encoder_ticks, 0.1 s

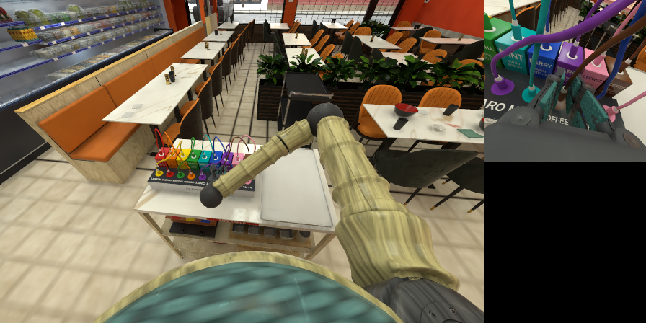R joints 91 22 57 122 20 102 129, 694 -30 1035, 86 -26 -44, -29 -96 0, 14. Torso joints 838. Base. Head -11 46. Camera 130 -16 1688, 68 -14 -72, -19 -98 0
3078,2296,2700,3432,2278,3206,3517,14,838,0,0,2048,1920,2570

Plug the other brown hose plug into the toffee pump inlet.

3077,2299,2698,3422,2275,3196,3515,0,838,0,0,2048,1921,2570
